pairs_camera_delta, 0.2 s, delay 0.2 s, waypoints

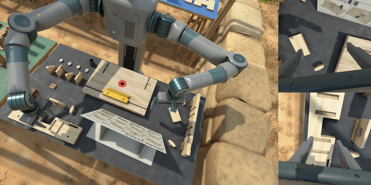R -507 153 836, -12 46 88, 35 -81 47, 66. L 142 96 893, -12 47 87, -99 -3 -12, 128. Base. Camera 1748, 13 -47 -87

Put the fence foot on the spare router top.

R: position x=-45 y=+25 z=-2 rotation rx=-0.3 ry=-0.9 rz=+0.4 | L: position x=+0 y=+0 z=-1 | base forward=+0 left=+0 turn_left=+0.0
